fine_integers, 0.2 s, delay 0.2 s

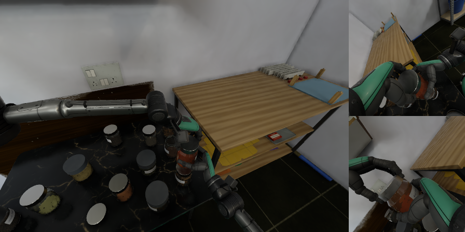R 438 -43 869, 42 91 -1, 91 -42 1, 69, tips 16 4 124, 21 88 125, 4 87 126, -13 88 122, -28 90 109. L 436 -48 932, -2 3 -100, -48 88 4, 65, tips 16 -11 125, 21 -92 125, 4 -90 125, -13 -83 122, -27 -85 109. Base. Head 0 36. Camera 130 0 1335, 75 0 -66, 0 -100 0
43805,-4291,86895,-15262,-9814,-15273,6891,1621,379,12397,2060,8799,12523,372,8740,12553,-1271,8796,12194,-2827,8995,10904,43562,-4802,93219,7763,-30301,-591,6462,1581,-1092,12461,2107,-9158,12541,350,-8950,12522,-1266,-8284,12185,-2711,-8465,10934,0,0,0,-9,6197

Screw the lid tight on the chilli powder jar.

43814,-4300,86974,-15254,-9846,-15262,5374,1689,4571,11706,2095,6593,12327,418,7362,12347,-1276,8313,12167,-2711,8822,10926,43782,-4743,93132,-3052,-31002,-522,5000,1789,-5205,11360,2025,-6197,12253,449,-7258,12222,-1269,-8264,12184,-2703,-8472,10930,-3,-7,-2,-7,6191
